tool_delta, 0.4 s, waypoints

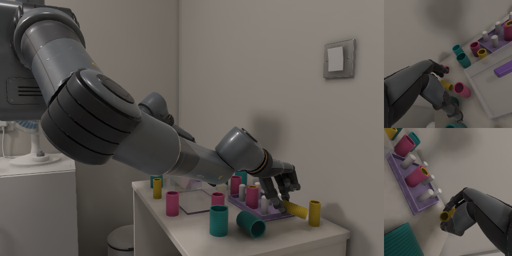R 232 257 703, 41 91 -1, 63 -28 73, 11, tips 16 25 123, 25 62 125, 6 44 65, -13 42 57. L -29 222 1019, 0 100 0, -87 0 -49, 96, tips 17 13 122, 29 -106 124, 6 -107 125, -18 -107 121. Camera 319, 0 10 99, 100 -1 0

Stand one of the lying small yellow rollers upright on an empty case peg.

R501516486500518530489t502511498i499490496m500501499r500501499 L500500500
